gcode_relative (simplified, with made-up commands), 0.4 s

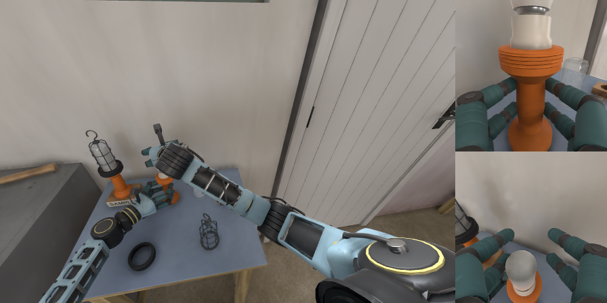R 643 -62 224, 89 7 -45, 8 -100 0, 40, tips 19 -28 131, 19 28 131, -19 28 131, -19 -33 131. L 621 -45 72, 50 -86 -8, -86 -50 0, 26, tips 19 20 130, 19 -22 131, -19 -22 131, -19 20 130. Base. Camera 129 -41 581, 70 -38 -61, -48 -88 0

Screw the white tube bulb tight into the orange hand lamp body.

T1 G91 G1 X-3.5 Y42.5 Z0.0 A0.0 B0.3 C2.5 S40.6
T1 M100 (ring) 0.0 3.1 -1.0
T2 G91 G1 X0.2 Y-0.3 Z-0.2 A0.0 B0.0 C0.0 S10.7
